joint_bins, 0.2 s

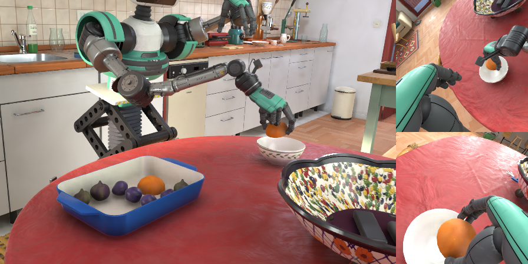R joints 70 10 -35 65 34 -67 28, 724 -43 114, 4 29 -96, 99 9 7, 62, tips 16 9 124, 24 85 125, 6 86 125, -10 43 56, -22 42 51. L joints 127 29 -74 101 81 -101 70, 490 31 386, 0 0 -100, -100 0 0, 96, tips 15 12 123, 21 -106 124, 4 -106 125, -13 -107 122, -28 -104 102. Torso joints 179. Camera 1284 -1120 444, -60 75 -29, 77 64 5

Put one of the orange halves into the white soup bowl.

128 122 125 119 126 136 126 125 128 128 128 128 128 128 128 128 128 128 128 128 128 128 128 128 128 128 128 128 128 128 255 128 128 128 128 128 128 128 128 128 128 128 128 128 128 128 128
